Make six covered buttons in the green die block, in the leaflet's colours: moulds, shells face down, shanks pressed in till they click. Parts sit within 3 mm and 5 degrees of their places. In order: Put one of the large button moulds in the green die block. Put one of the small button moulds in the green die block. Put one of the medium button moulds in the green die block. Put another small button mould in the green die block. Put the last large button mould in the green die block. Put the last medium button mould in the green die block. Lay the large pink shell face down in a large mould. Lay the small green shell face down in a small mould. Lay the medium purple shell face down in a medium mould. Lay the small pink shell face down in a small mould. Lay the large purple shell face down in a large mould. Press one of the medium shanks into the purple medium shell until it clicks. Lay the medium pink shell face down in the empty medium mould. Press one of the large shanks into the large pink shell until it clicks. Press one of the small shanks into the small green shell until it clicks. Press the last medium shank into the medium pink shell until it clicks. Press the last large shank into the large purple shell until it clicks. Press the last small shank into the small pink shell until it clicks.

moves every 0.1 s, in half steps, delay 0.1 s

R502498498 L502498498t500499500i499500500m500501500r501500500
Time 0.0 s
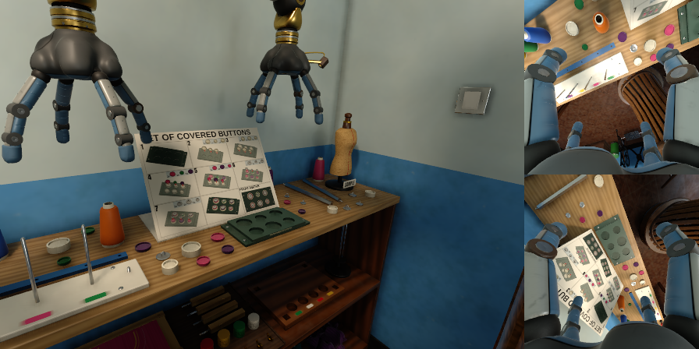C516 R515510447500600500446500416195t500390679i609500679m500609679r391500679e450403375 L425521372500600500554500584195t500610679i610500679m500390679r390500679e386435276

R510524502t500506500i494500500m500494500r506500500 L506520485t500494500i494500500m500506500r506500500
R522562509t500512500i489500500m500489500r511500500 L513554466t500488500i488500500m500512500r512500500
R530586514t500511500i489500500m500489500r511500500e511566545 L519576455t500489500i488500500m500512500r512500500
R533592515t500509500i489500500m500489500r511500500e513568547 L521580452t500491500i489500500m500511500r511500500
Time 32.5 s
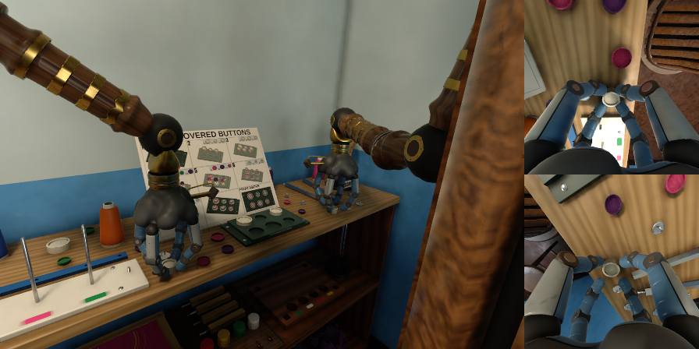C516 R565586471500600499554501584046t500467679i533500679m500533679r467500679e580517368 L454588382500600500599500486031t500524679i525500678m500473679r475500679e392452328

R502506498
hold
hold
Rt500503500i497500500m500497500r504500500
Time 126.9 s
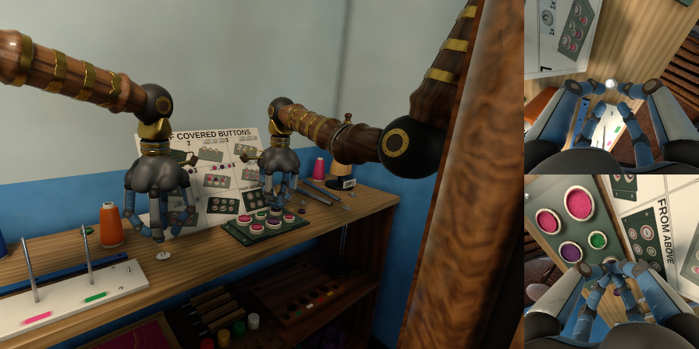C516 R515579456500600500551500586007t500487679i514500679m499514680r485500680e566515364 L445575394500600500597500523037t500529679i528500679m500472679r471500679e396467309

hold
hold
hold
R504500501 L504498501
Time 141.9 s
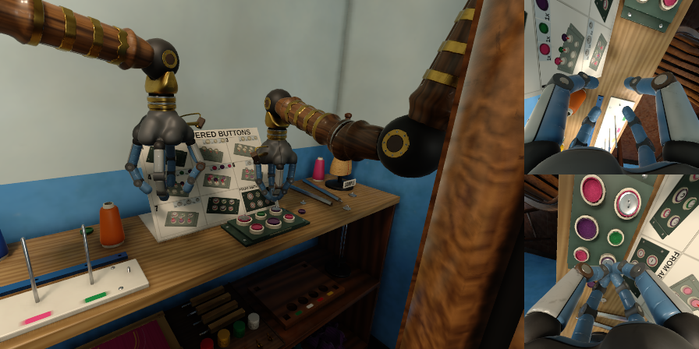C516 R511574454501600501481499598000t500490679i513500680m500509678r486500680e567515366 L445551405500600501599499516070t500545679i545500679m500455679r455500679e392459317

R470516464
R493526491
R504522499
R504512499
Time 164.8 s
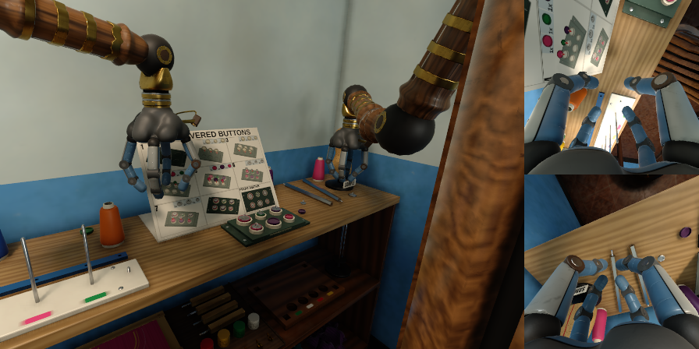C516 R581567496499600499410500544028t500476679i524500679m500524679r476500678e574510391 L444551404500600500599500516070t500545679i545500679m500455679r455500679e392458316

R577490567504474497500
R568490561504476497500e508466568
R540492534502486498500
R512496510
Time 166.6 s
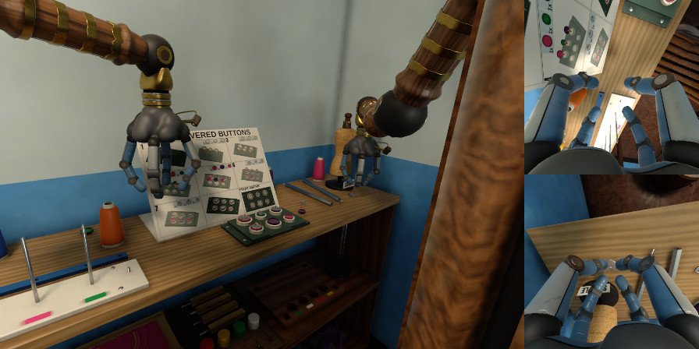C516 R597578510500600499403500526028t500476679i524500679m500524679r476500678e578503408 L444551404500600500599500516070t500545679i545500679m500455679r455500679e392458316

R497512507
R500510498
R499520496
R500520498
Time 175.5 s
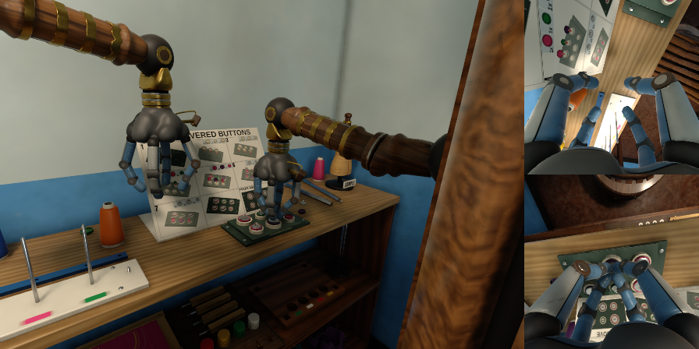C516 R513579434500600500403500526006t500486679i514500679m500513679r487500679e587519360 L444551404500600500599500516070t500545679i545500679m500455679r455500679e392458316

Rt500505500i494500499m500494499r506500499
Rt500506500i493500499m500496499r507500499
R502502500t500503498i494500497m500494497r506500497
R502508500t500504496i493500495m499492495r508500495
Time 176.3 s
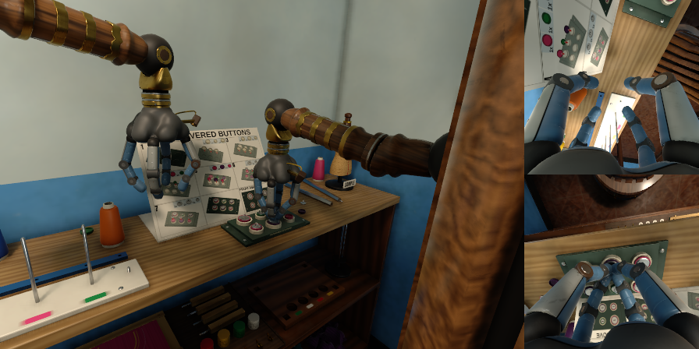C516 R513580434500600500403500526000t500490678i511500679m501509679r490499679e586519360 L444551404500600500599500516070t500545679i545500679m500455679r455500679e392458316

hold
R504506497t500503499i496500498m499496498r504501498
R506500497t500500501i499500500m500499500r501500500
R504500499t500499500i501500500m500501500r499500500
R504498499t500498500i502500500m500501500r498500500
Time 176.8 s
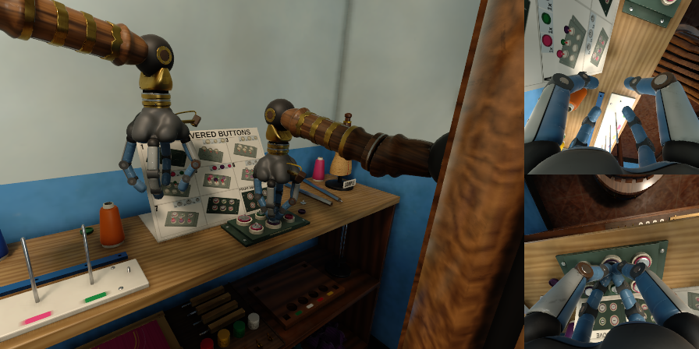C516 R513580434500600500403500526001t500489679i512501679m501510679r489499680e586519360 L444551404500600500599500516070t500545679i545500679m500455679r455500679e392458316

R504488497t500497499i502500499m500502499r498500499
R507476503500498500500t500497499i503500499m500503499r497500499
R521472531500492500500t500492500i508500500m499509500r492501500
R536474561500484502500m499509500r492501500
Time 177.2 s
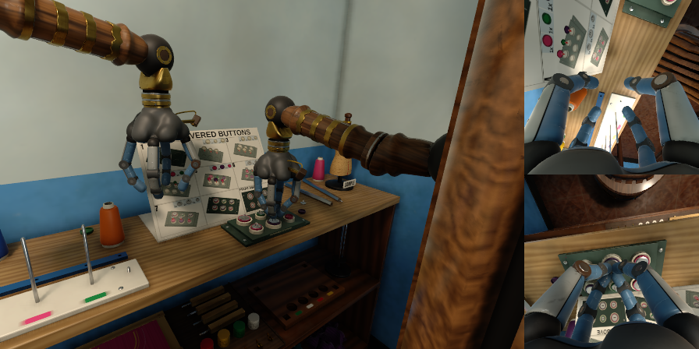C516 R513577434500600500403500525006t500486678i514500679m501512678r487499679e586519360 L444551404500600500599500516070t500545679i545500679m500455679r455500679e392458316

R544486576500480500500
R547496582500480500500t500498500
R549500582500480500500t500499500e464492530
R548500580502478500500
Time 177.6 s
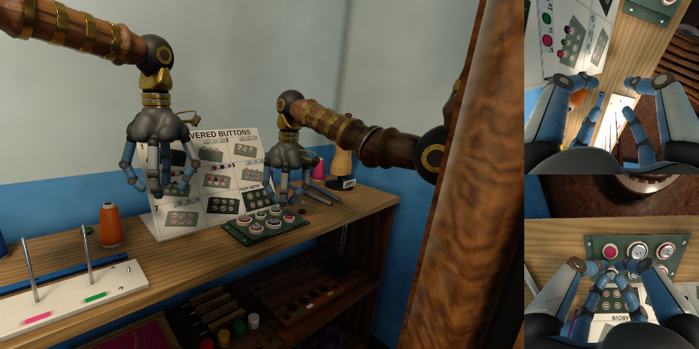C516 R522574450499600499401499512021t500480679i521500679m500520678r479500679e582518366 L444551404500600500599500516070t500545679i545500679m500455679r455500679e392458316

R546500578502478500500
R549500582502480500500
R547502582502480500500
R546502580502480500500
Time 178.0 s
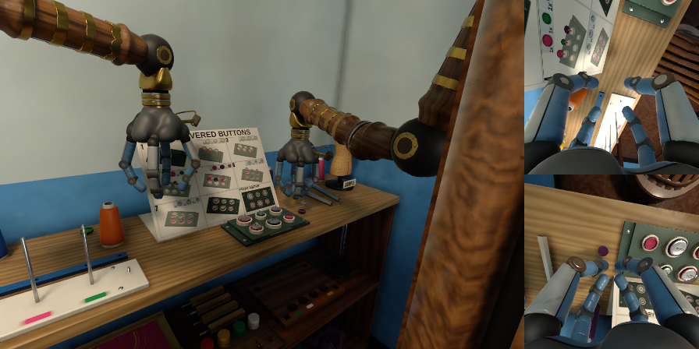C516 R532574468499600499400499495022t500479679i522500679m500521678r479500679e575516374 L444551404500600500599500516070t500545679i545500679m500455679r455500679e392458316

R544500576502480500500
R540498567504482497500
R524498539504490499500
R508498511
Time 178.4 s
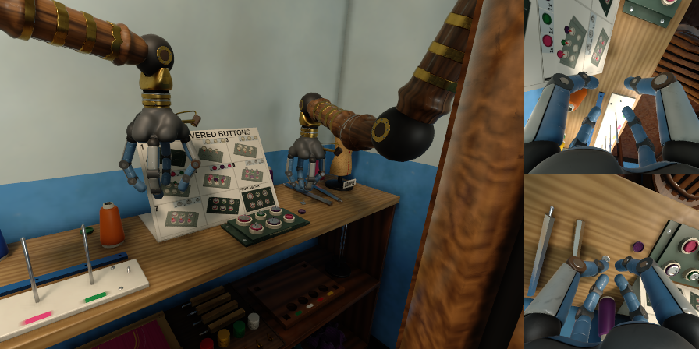C516 R542575485499600499402499480022t500479679i522500679m500521678r479500679e570512385 L444551404500600500599500516070t500545679i545500679m500455679r455500679e392458316

hold
hold
hold
hold
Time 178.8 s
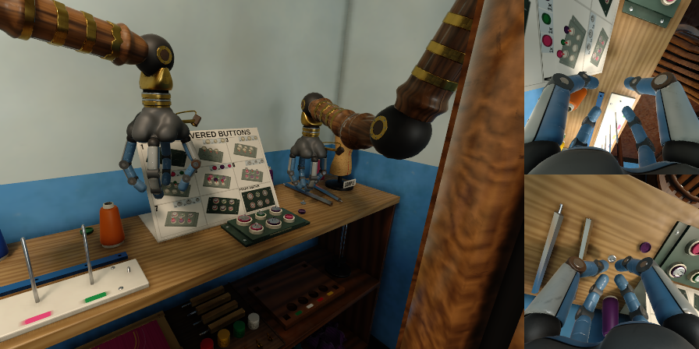C516 R542575487499600500402499479022t500479679i522500679m500521678r479500679e570511386 L444551404500600500599500516070t500545679i545500679m500455679r455500679e392458316

hold
R500500500
hold
hold
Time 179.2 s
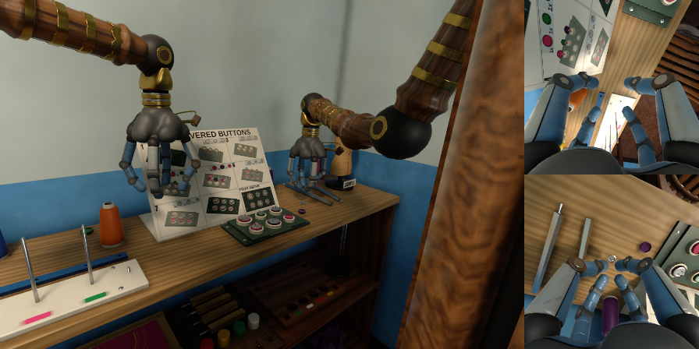C516 R542575487499600500402499479022t500479679i522500679m500521678r479500679e570511386 L444551404500600500599500516070t500545679i545500679m500455679r455500679e392458316

hold
R501530496500496500500
R501558496500494500500
R504556497
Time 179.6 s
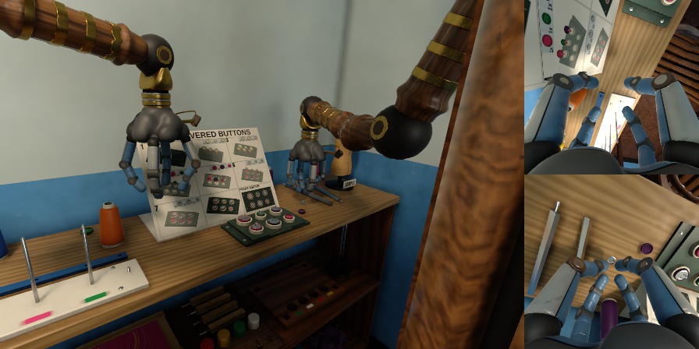C516 R542580487500600500403500477022t500479679i522500679m500521678r479500679e570511386 L444551404500600500599500516070t500545679i545500679m500455679r455500679e392458316

R504538497
R504524497
R502514498
R502506498
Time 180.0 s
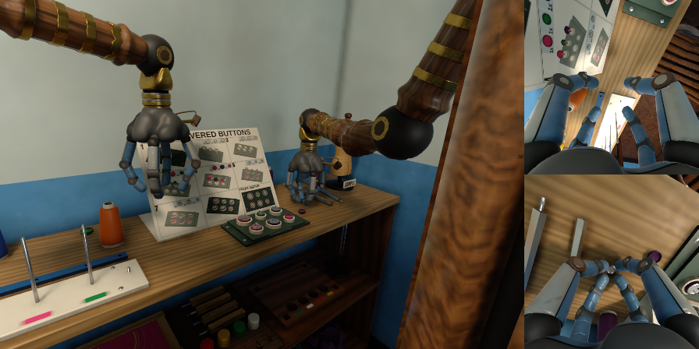C516 R542588487500600500403499476022t500479679i522500679m500521678r479500679e571512386 L444551404500600500599500516070t500545679i545500679m500455679r455500679e392458316

hold
hold
R502498500
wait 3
R504496499
hold
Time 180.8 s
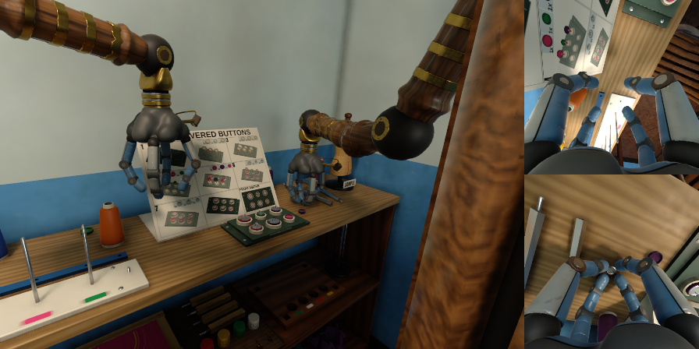C516 R542588487499600500403499476022t500479679i522500679m500521678r479500679e571512386 L444551404500600500599500516070t500545679i545500679m500455679r455500679e392458316

hold
hold
Rt500505500i494500499m500496500r505500500
R502500500
Rt500505500m500496500r505500500
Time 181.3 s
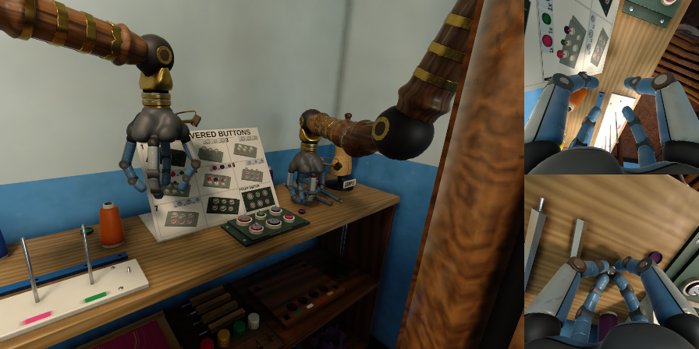C516 R542588487499600500403499476019t500481679i519500679m500519679r481500679e571512386 L444551404500600500599500516070t500545679i545500679m500455679r455500679e392458316

R502500498t500505500i495500500m500495500r506500500
Rt500505500i496500500m500495500r505500500
Rt500505500i496500500m500495500r506500500
Rt500506500i495500500m500495500r500500499
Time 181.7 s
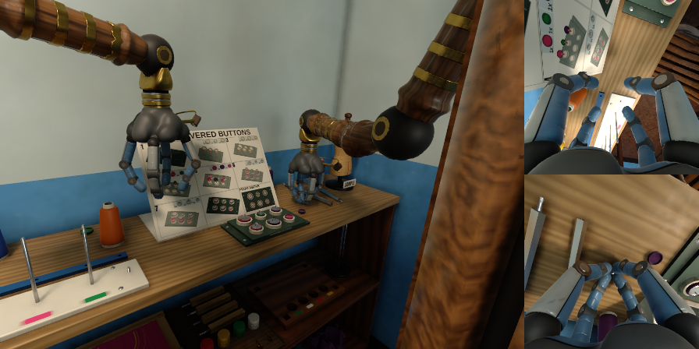C516 R542588487499600500403499476008t500487679i514500679m500515679r486500680e571512386 L444551404500600500599500516070t500545679i545500679m500455679r455500679e392458316

Rt500501499i495500500m500499499
Rt500502498i498499499m500497498r502500498
Rt500506496i494499496m500492496r508500497
Rt500507497m500491496r510500497
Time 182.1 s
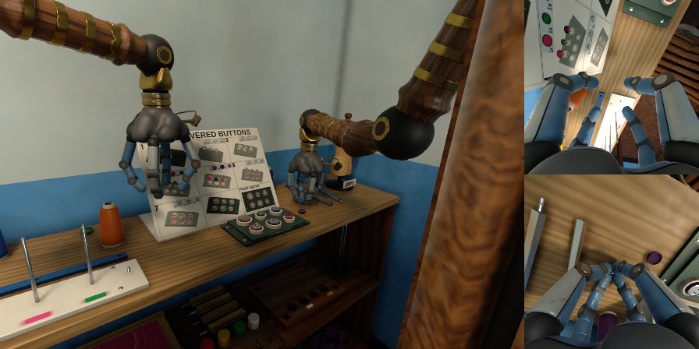C516 R542588486499600500403499476007t500488679i512500680m500514679r486500679e571512386 L444551404500600500599500516070t500545679i545500679m500455679r455500679e392458316

Ri494500496m500492496
hold
Rr507500496
Ri493500496
hold
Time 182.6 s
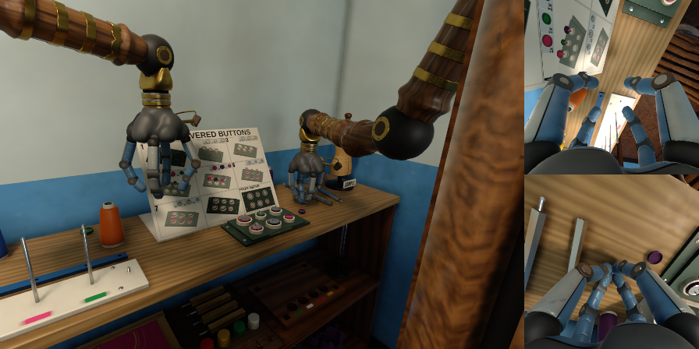C516 R542588487499600500403499476005t500489680i512500679m500513679r488500680e571512386 L444551404500600500599500516070t500545679i545500679m500455679r455500679e392458316

hold
R502490498
R501478496
R495468481t500505498i495500498m500494497r505499498
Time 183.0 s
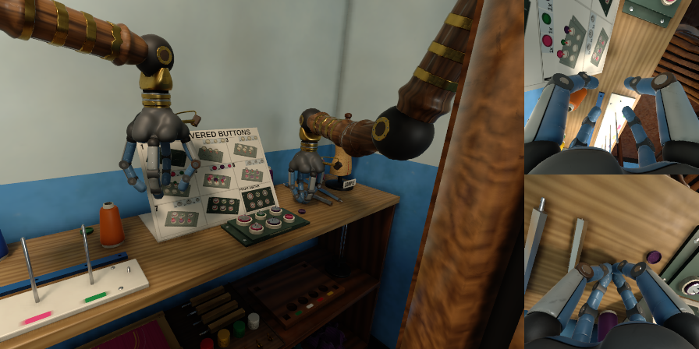C516 R542587487499600500403499476005t500489680i512501679m500513679r488500679e571512386 L444551404500600500599500516070t500545679i545500679m500455679r455500679e392458316

R488464459
R479462438i495500497
R474462423t500505497i494500497r506499497
R469472414i493500496m500493496r507499496
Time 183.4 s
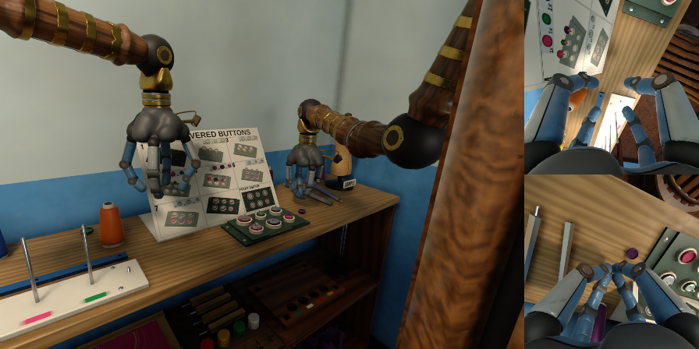C516 R538579477499600501403500476005t500489680i512501679m500513679r488500680e574514379 L444551404500600500599500516070t500545679i545500679m500455679r455500679e392458316

R466482408t500506496m500492496
R466490406
R466494406t500506497
R466494410
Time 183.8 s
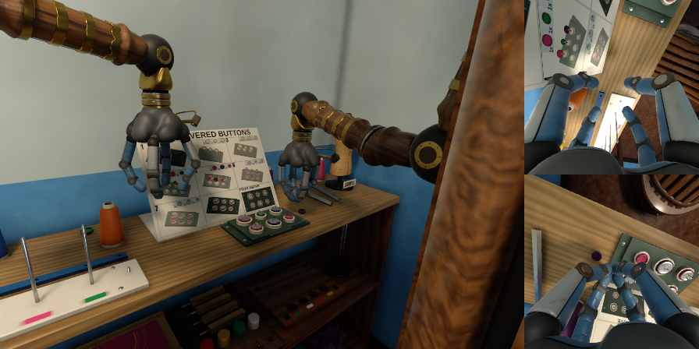C516 R530575456500600501403500476005t500489679i512501679m500513679r488500679e582518367 L444551404500600500599500516070t500545679i545500679m500455679r455500679e392458316

R470496420
R482510450
R497526482
R502524498t500505497i494500496m500493496r506499497
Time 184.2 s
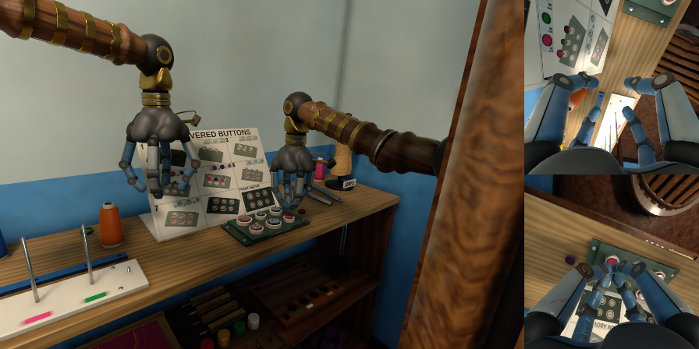C516 R525576443500600501403500476005t500489680i512501679m500513679r488500679e589519360 L444551404500600500599500516070t500545679i545500679m500455679r455500679e392458316

R502514502i495500497m500494497r505499498
R502506500
hold
hold
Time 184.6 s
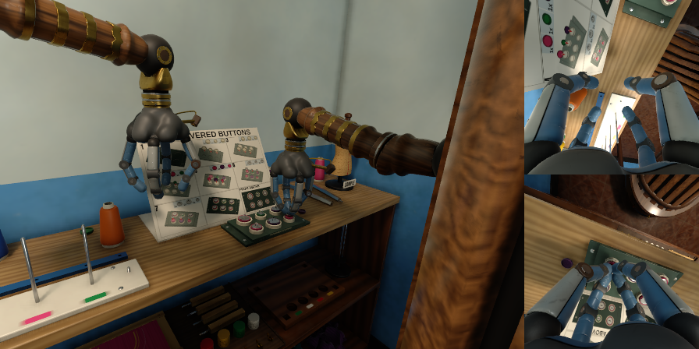C516 R525579443500600500403500476005t500489679i513501679m500513679r488500680e589519360 L444551404500600500599500516070t500545679i545500679m500455679r455500679e392458316

hold
R504502499
R504506499
R504506499
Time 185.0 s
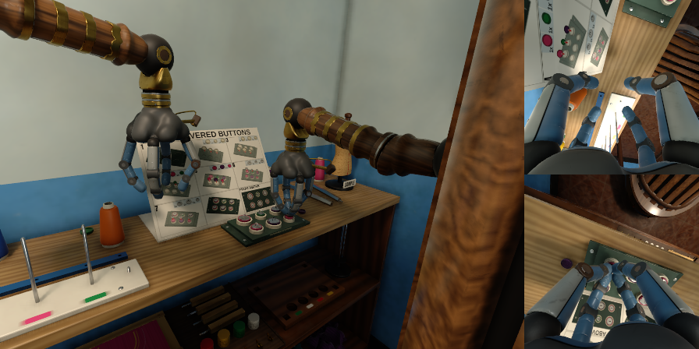C516 R525579443500600500403500476005t500489679i513501679m500513679r488500680e589519360 L444551404500600500599500516070t500545679i545500679m500455679r455500679e392458316

R502506500
R502506500
R502504498
R504504497
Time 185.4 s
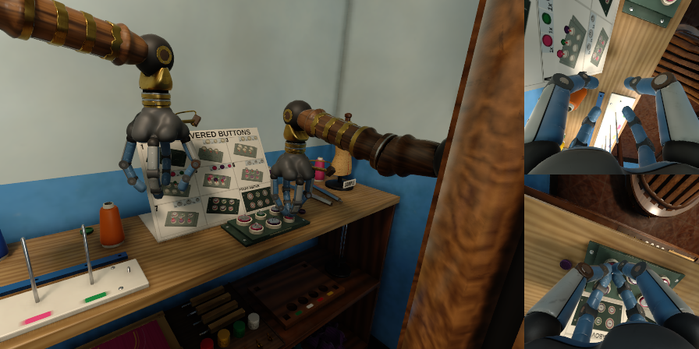C516 R525580443499600500403500476005t500489679i513500679m500513679r488500680e589519360 L444551404500600500599500516070t500545679i545500679m500455679r455500679e392458316

Ri494500497m500493497r507499497
Ri493500496m500492496r507499496
hold
Rt500506497
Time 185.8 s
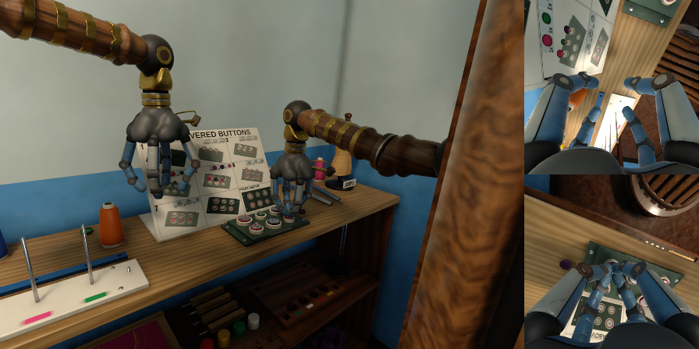C516 R525581443499600500403499476005t500489679i513500679m500513679r488500680e589519360 L444551404500600500599500516070t500545679i545500679m500455679r455500679e392458316

Rt500505498i494500497m500494497r506499497
R504502499t500502499i498500499m500498499r502500499
R504500499t500499500i501500500m500501500r499500500
R504494499r499500500
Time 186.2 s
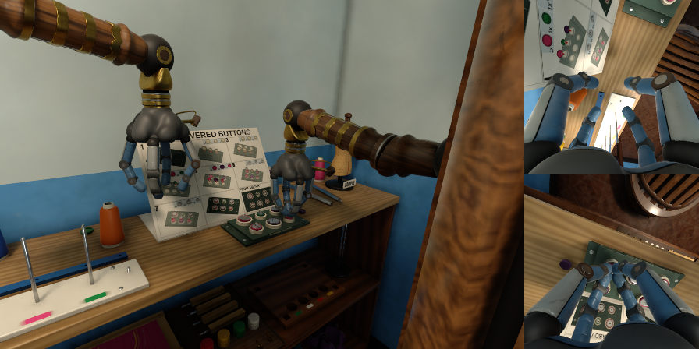C516 R525580443499600500403499476005t500488680i513500679m500513680r487500680e589519360 L444551404500600500599500516070t500545679i545500679m500455679r455500679e392458316

R502488498t500498500i502500500m500502500r498500500
R502490498t500498500i503500500m500503500r498500500
Rt500494500i505500500m500505500r494500500
Rt500495499r495500499
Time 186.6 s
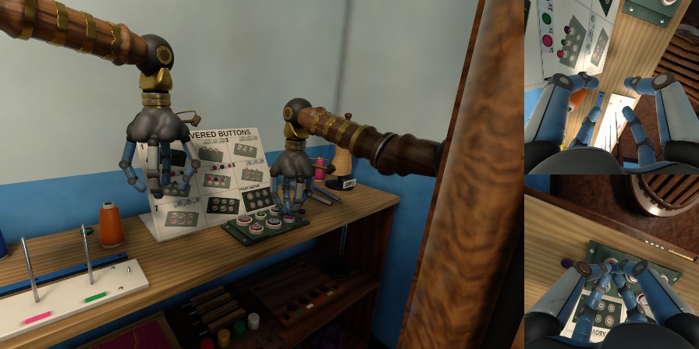C516 R525579443499600500403500476010t500486680i515500679m500516680r485500680e589519360 L444551404500600500599500516070t500545679i545500679m500455679r455500679e392458316

Ri502500500m500502499r497500499
Rt500505499i498500500m500496499r504500499
Ri495500500m500494500r505500500
Rm500495500r505500500
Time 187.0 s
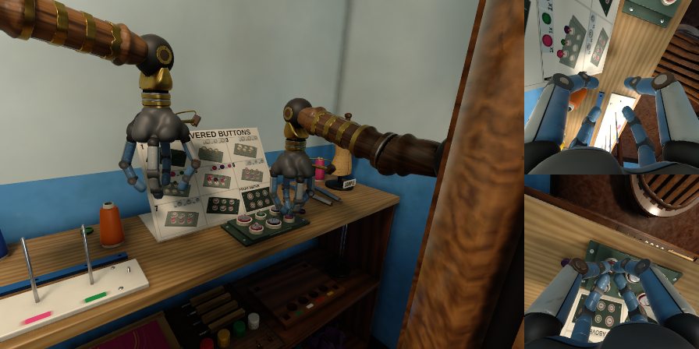C516 R525579443500600500403500476013t500484679i517500679m500517679r483500679e589519360 L444551404500600500599500516070t500545679i545500679m500455679r455500679e392458316

Rt500505500i495500500m500495500r505500500
Rt500504500i495500500m500494499r505500500
Rt500505500i494500500m500494500r506500500
Rt500506499i493500499m500493499r507500499
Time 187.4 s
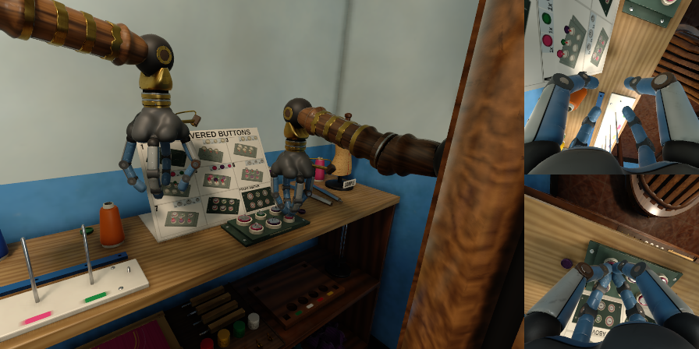C516 R525579443500600500403500476004t500489680i513500680m500512680r487500680e589519360 L444551404500600500599500516070t500545679i545500679m500455679r455500679e392458316

Rt500505497i492500495m500492495r508500495
Rt500506495i490500493m500490493r510500493
R502506500t500509495i488500493m500488493r512500493
R502510500
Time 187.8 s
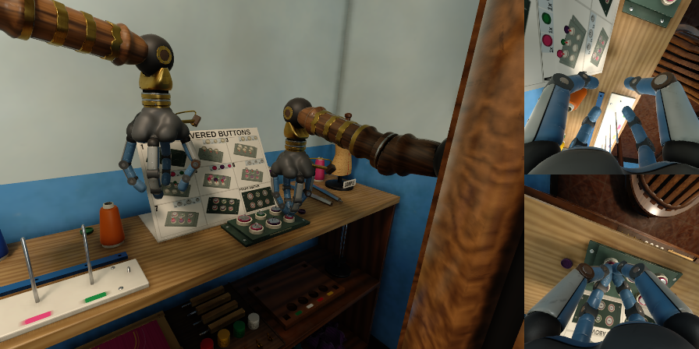C516 R525579443500600500403500476001t500490679i512500679m500511679r491499678e589519360 L444551404500600500599500516070t500545679i545500679m500455679r455500679e392458316

R502512500
R504516499
R504514499
hold
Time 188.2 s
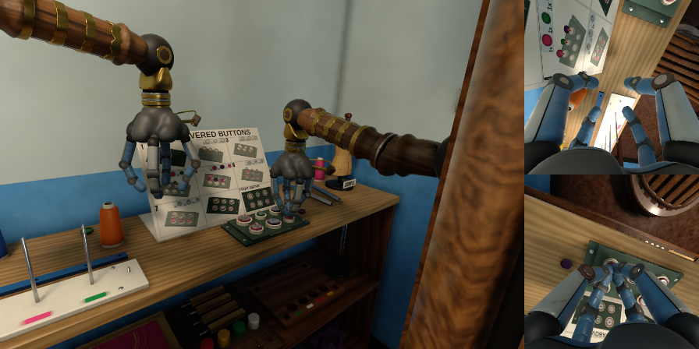C516 R525580443499600500403500476000t500492679i512501680m501511680r491499679e589519360 L444551404500600500599500516070t500545679i545500679m500455679r455500679e392458316

hold
hold
hold
R504508499t500503498i492499495m499492495r505501497
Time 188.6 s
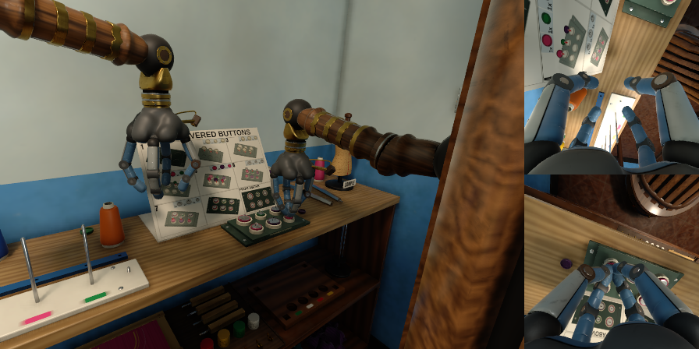C516 R525580443499600500403500476000t500492679i512501680m501511680r491499679e589519360 L444551404500600500599500516070t500545679i545500679m500455679r455500679e392458316

R504502499t500487501i508499499m499508499r489501500
R504500499t500469503i529499501m500529501r471501502
R502496500t500469501i529499501m500533501r467501501
R502484498t500478499i526500500m500527500r472500501
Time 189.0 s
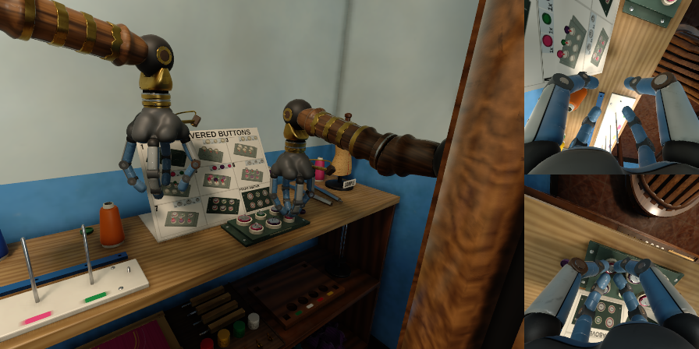C516 R525580443500600500403500476033t500472681i525500680m500525680r477500679e589519360 L444551404500600500599500516070t500545679i545500679m500455679r455500679e392458316

R505472503t500489498
R511464531
R513460561
R516460577
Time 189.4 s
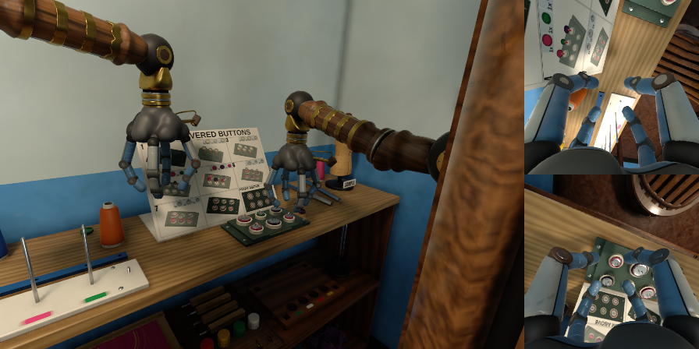C516 R526573448499600500403499476069t500456679i544500679m500545679r456500679e587519362 L444551404500600500599500516070t500545679i545500679m500455679r455500679e392458316

R518462582
R518462582e439480552
R518462580e441478553
R518462578
